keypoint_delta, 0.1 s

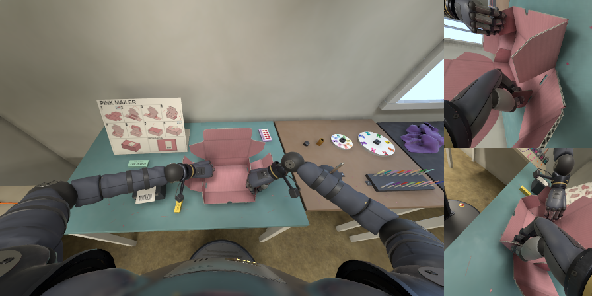R 143 632 254, 0 100 -5, -100 0 -2, 0, tips 16 37 124, 21 49 125, 4 49 125, -12 49 122, -27 49 109. L -77 661 371, 1 81 59, -100 1 1, 0, tips 16 -40 124, 21 -52 126, 4 -51 124, -12 -49 121, -28 -48 109. Base. Head 2 52. Camera 1499, 0 79 62, 100 0 0

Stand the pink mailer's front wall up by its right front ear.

R498503532500495461500495461t503531486i498485493m501492495r500496498l500500500 L499508501497502497497502498t507472486i498524488m500501500r500503498l501500500 B500500500 E499500
